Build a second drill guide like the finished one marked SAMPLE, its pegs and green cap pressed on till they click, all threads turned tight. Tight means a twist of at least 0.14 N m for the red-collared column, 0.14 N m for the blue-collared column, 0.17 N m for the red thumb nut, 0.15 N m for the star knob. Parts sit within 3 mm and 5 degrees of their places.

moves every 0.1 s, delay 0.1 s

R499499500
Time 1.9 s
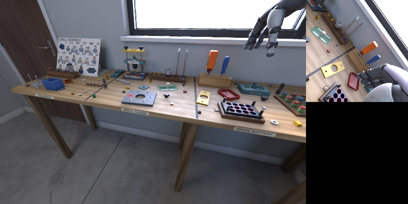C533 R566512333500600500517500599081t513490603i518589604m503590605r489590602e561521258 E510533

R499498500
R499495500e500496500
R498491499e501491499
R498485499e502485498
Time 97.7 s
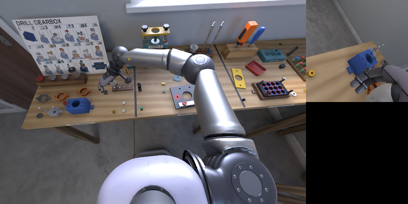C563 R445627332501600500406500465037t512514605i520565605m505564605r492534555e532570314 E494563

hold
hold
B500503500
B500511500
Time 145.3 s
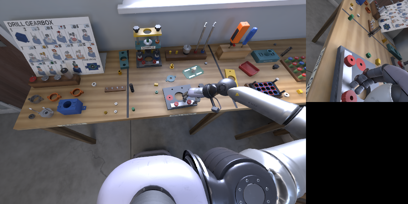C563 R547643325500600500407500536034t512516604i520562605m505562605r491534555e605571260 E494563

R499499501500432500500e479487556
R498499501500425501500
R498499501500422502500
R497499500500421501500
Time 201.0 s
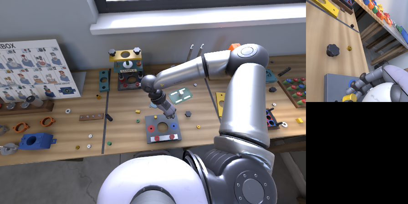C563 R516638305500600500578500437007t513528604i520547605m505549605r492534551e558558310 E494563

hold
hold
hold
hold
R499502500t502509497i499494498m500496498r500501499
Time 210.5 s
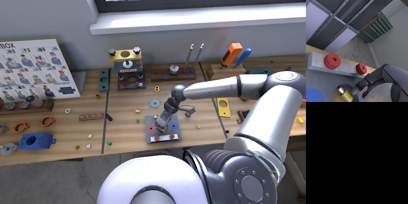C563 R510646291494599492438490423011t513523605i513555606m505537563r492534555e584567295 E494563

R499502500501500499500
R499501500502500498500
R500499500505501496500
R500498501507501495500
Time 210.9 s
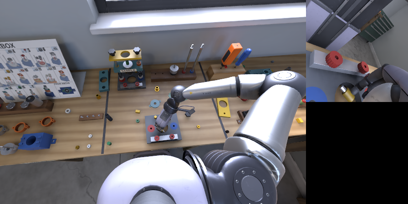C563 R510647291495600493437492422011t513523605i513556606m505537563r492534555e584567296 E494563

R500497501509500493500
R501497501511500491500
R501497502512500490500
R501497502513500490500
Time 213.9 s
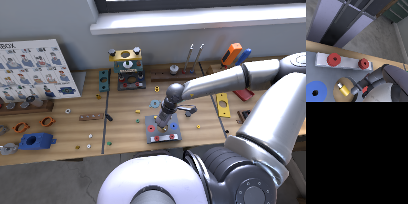C563 R513639294515597519439525425011t513522605i512556606m505537563r492534555e580553296 E494563

R499498499499474503500
R499497498497460505500
R500497498496452506500
R500497498494447506500
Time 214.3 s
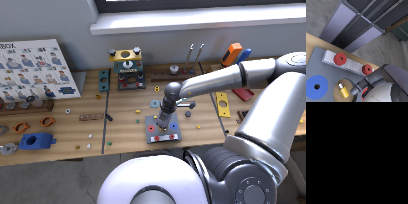C563 R513639294506598521462522410009t513524605i513554606m505537563r492534555e579554298 E494563

R499497499493445506500
R498496499492444505500
R498496500492443504500
R498496500491443503500e470504517
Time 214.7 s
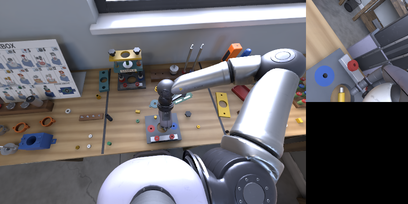C563 R512638294490599512518514403008t513524605i513554606m505537563r492534555e573555302 E494563

R498497500491444502500e469504516
R497498500490444502500
R497500500490444502500
R496502500488445503500
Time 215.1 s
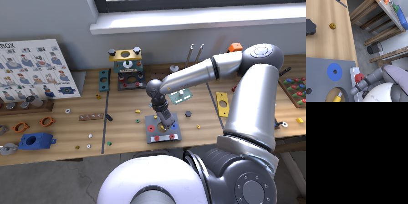C563 R512637293485599494572507431008t513524605i513554606m505537563r492534555e564556307 E494563

R496504500487445503500
R496505500485446502500
R496506500484446501500
R495506500484446498500
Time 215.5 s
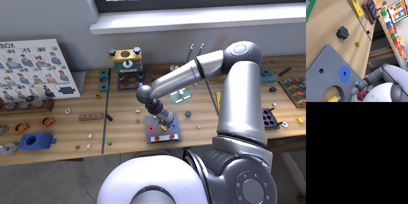C563 R511638293493596472599503483008t513524605i513554606m505537563r492534555e554557311 E494563

R494507500485446496500
R493507499486446494500
R493507498486447492500e453496502
R494506497488451491500e455494500
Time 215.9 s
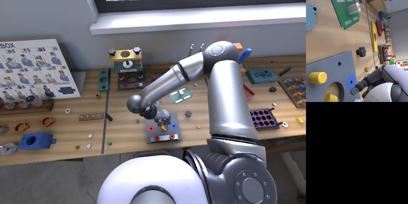C563 R510640292518589459591501541008t513524605i513554606m505537563r492534555e542559313 E494563

R495504497491457491500
R497503497494471494500
R498501498497484497500
hold
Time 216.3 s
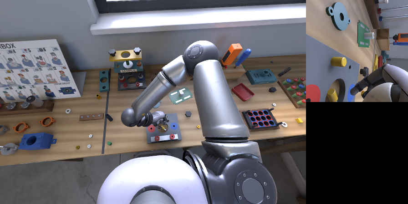C563 R510642292543583464565500576008t513524605i513554606m505537563r492534555e530558313 E494563

hold
hold
hold
R500507499500499500500
R500514499500498500500
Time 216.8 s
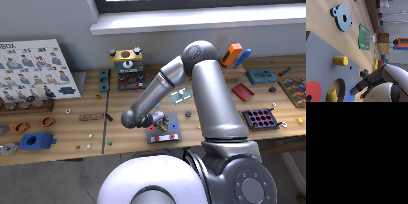C563 R510642292544582465563500578008t513524605i513554606m505537563r492534555e528558313 E494563

R500520499
R500521499
R500517499
R500511499
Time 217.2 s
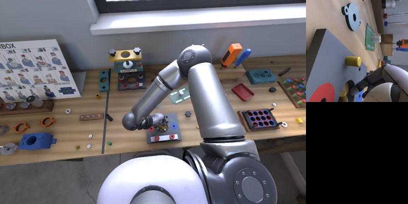C563 R510648292545582465561500579008t513524605i513554606m505537563r492534555e526561313 E494563

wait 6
R500501500i500500499
hold
hold
hold
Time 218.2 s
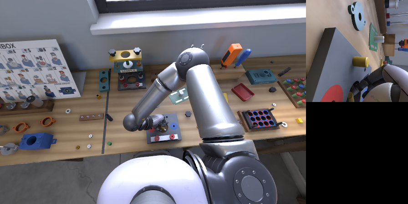C563 R510650292545582465561500579008t512525605i513553605m505537563r492534555e526563313 E494563

Rt500499499
Ri500502501
hold
R500500500t500503500i500498500
Ri500496500
hold
Rt500503500i500495500
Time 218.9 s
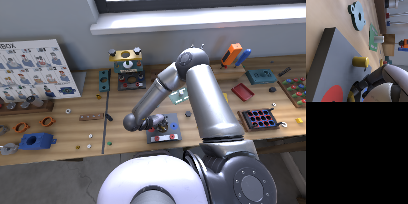C563 R510650292545583465561500579005t512526604i513552605m505537563r492534555e526563313 E494563

Rt500503501i501494500
Rt500501500i500497499
Rt501505498i501493497m500500498r500500499
Rt501508497i502491496m500500497r500500497
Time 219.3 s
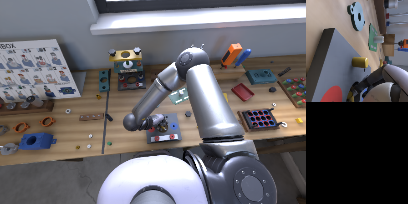C563 R510650292545582466561500579004t512527605i513551606m505537563r492534555e526563313 E494563

hold
Rt501508498i502491498m500500497
Rm500500497r500500498
R499499499r500500498
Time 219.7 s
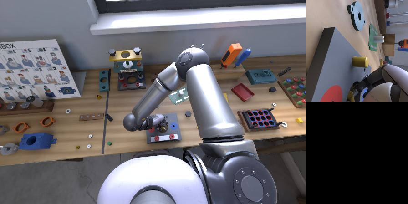C563 R510650292545582465561500579003t513528604i514550605m505537559r492534553e526563313 E494563

R500498499i501491497m500500497r500500498
R500495499
R500492499t501507498i501492497m500500497r500500498
R499489499t501504499i501496499
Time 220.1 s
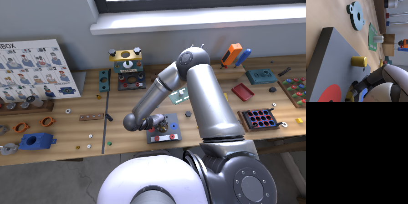C563 R510649292545583465561500579003t513527604i513549606m505537556r492534550e526563313 E494563

R499487499i500496499m500500499r500501499
R499486500m500500501r500501500
R500487500m500500502r500501501
R500489500
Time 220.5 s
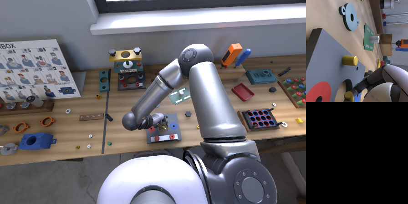C563 R510645292545583465561500579004t513527604i513550606m505537555r492535549e527560313 E494563

R500491499
hold
hold
hold
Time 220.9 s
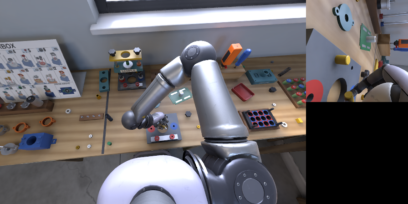C563 R510643292545583465561500579004t513527604i513550606m505537556r492535550e528558313 E494563

hold
R498494507501497501500
R497489514503495503500
R496487524505492505500
R496488531506489507500
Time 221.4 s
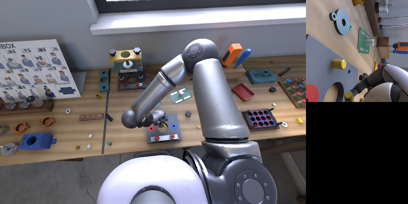C563 R510641294544584468559500581004t513527604i513550606m505537557r492535550e529556312 E494563

R496489535506487509500
R496490535506485511500
R497492533507483513500
R497493530508481515500
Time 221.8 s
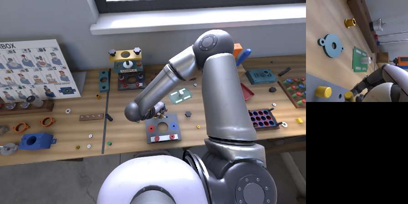C563 R508638305539590479547500588004t513527604i513550606m505537557r492535550e534550311 E494563

R499495527507479516500
R499495526506478517500
R500496525505478518500e545491489
R500496525505478518500e550494488
